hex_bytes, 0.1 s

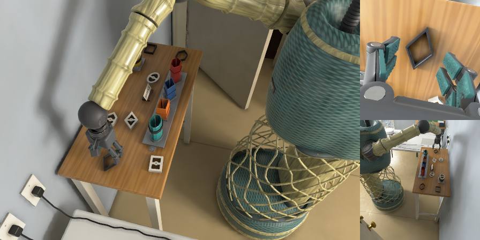R -252 911 525, 0 100 0, -93 0 37, 76. Base. Camera 1811, 1 80 60, 100 -1 0

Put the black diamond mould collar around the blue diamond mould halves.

7FD80486A800800800530800800800
